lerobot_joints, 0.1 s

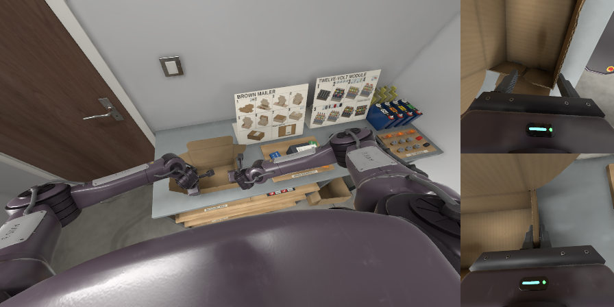R joints 56 36 -113 95 -11 -54 118, 460 -124 31, 57 -1 -82, -1 -100 0, 9. L joints 53 32 -92 95 -59 -45 55, 420 95 58, 25 2 -97, -97 -7 -25, 81. Torso joints 882. Base. Head -12 58. Camera 122 -15 779, 52 -11 -85, -21 -98 0
{"right_j1.pos": 56.1, "right_j2.pos": 36.4, "right_j3.pos": -113.5, "right_j4.pos": 95.0, "right_j5.pos": -11.4, "right_j6.pos": -53.9, "right_j7.pos": 118.4, "right_grip.pos": 8, "left_j1.pos": 52.7, "left_j2.pos": 32.3, "left_j3.pos": -92.2, "left_j4.pos": 94.9, "left_j5.pos": -58.5, "left_j6.pos": -45.0, "left_j7.pos": 54.5, "left_grip.pos": 74, "t1.pos": 882.5, "forward.pos": 0.0, "left.pos": 0.0, "turn_left.pos": 0.0, "pan.pos": -12.1, "tilt.pos": 58.0}

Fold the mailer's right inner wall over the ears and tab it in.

{"right_j1.pos": 55.8, "right_j2.pos": 35.2, "right_j3.pos": -115.5, "right_j4.pos": 92.8, "right_j5.pos": -8.1, "right_j6.pos": -52.7, "right_j7.pos": 117.0, "right_grip.pos": 7, "left_j1.pos": 52.5, "left_j2.pos": 31.9, "left_j3.pos": -92.0, "left_j4.pos": 93.4, "left_j5.pos": -59.1, "left_j6.pos": -43.4, "left_j7.pos": 54.2, "left_grip.pos": 72, "t1.pos": 881.7, "forward.pos": 0.0, "left.pos": 0.1, "turn_left.pos": 0.0, "pan.pos": -12.0, "tilt.pos": 58.0}
